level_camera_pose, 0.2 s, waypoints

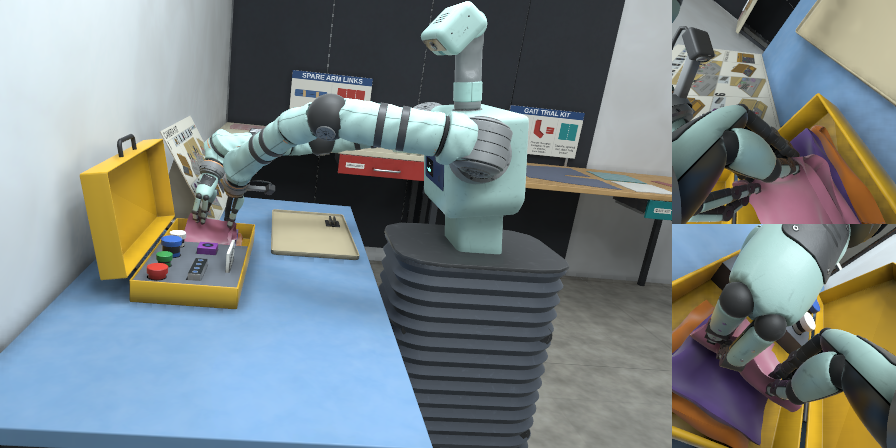R -299 421 1385, -12 99 -1, -13 -2 -99, 0, tips 13 32 105, 18 42 106, 3 42 105. L -226 422 1389, -12 99 -1, 26 2 -97, 0, tips 9 -31 105, 16 -41 105, 3 -43 105. Base. Camera 488, 3 28 96, 99 -11 0
R425605596488599499487498401000t500500500i500500500m500500500 L444605597488599499526502403000t500500500i500500500m500500500 B500500500

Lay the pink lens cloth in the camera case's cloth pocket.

R425607599488599499487498401000t501517493i499490496m501496498 L443607600489599499526502403000t505484495i500510495m501506497
